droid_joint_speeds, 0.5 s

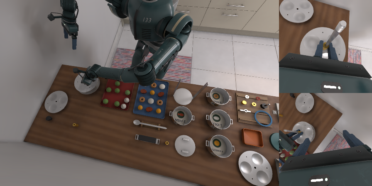R joints 133 68 -116 125 -97 79 67, 448 -294 244, 50 -8 -86, -18 -98 -1, 110. L joints 95 9 -111 80 -94 27 18, 553 -128 97, 35 -61 -71, -87 -50 0, 17. Torso joints 342. Base. Camera 568 455 833, -24 -29 -93, -67 74 -6

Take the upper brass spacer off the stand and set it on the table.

[0.00, 0.00, 0.00, 0.00, 0.00, 0.00, 0.00, 0.00, 0.14, 0.05, 0.12, 0.06, 0.15, 0.16, -0.06, 0.90, 0.000, 0.000, 0.000, 0.000]
